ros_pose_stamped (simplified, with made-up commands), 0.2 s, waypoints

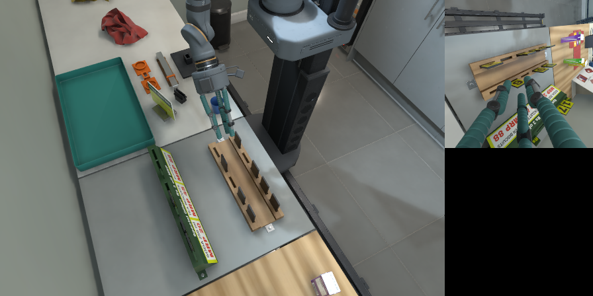R 408 300 982, 1 65 -76, -51 66 55, 32. Camera 632 765 1722, -22 -48 -85, -91 42 0
pose: {position: {x: 0.4075, y: 0.2998, z: 0.9820}, orientation: {x: -0.245, y: 0.907, z: 0.331, w: 0.093}}
gripper: {position: 0.0317}

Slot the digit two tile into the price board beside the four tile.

pose: {position: {x: 0.3583, y: 0.2696, z: 0.9640}, orientation: {x: -0.245, y: 0.908, z: 0.327, w: 0.088}}
